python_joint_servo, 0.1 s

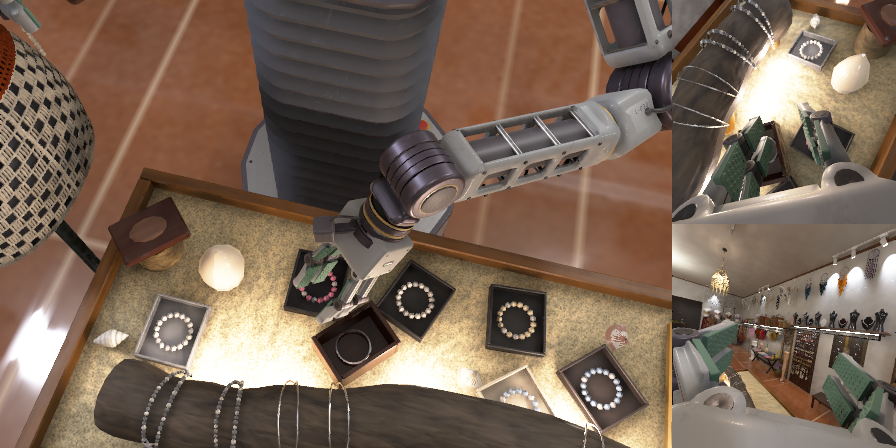R joints 15 35 4 139 -97 38 -7, 494 -135 1320, 57 78 26, 82 -55 -12, 112. L joints 35 41 -45 114 -131 72 8, 579 92 906, 41 -38 -83, -69 -72 -1, 46. Torso joints 354. Camera 842 172 1680, -42 -11 -90, -25 97 0
right.servo_j([0.254, 0.619, 0.069, 2.427, -1.694, 0.671, -0.115])
right.gripper.move(0.112)
left.servo_j([0.610, 0.720, -0.793, 1.991, -2.279, 1.252, 0.141])
left.gripper.move(0.046)
torso.move(0.354)

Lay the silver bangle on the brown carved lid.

left.servo_j([0.603, 0.796, -0.753, 1.967, -2.193, 1.240, 0.065])
